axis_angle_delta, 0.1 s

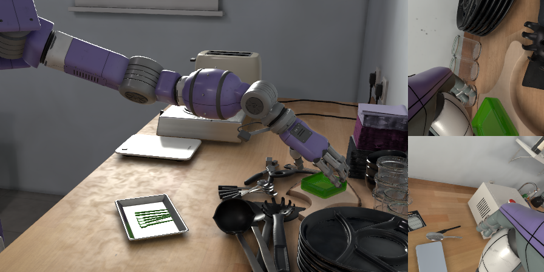R 459 72 1415, 0 0 -100, 100 0 0, 96, tips 15 -12 123, 21 106 124, 4 106 125, -13 107 122. L 495 739 964, -6 57 -82, -99 -11 0, 96, tips 15 9 124, 21 -104 125, 4 -103 125, -13 -104 122. Camera 1218 -45 1394, -80 52 -32, 54 84 2

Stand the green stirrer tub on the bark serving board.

right position: 0.0 0.0 0.0
left position: 0.3 -2.9 3.4; rotation: -0.98 -0.17 0.11 0.2; thumb: 0.1 0.3 -0.1; index: 0.0 -0.3 -0.1; middle: 0.0 -0.4 0.0; ring: 0.0 -0.3 0.0
